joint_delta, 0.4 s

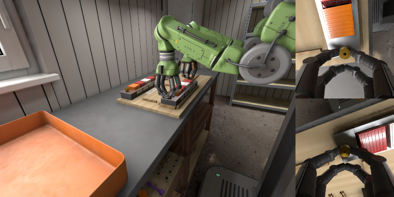R joints -8 -11 20 105 117 152 52, 402 -152 927, 0 0 -100, 30 95 0, 17, tips 18 -16 146, 18 17 146, -18 5 142, -18 -4 141. L joints -6 -8 12 112 114 155 109, 392 161 926, 0 0 -100, -98 19 0, 16, tips 19 16 146, 18 -17 145, -18 -5 141, -18 5 141. Torso joints 825. Base. Camera 156 652 1152, 52 -75 -40, -83 -55 -6

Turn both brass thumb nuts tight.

R509511476517491512644485t501531482i500456472m500471481r500529480 L499496522479512485349485t499466480i500545470m500533476r500467476 B500500500
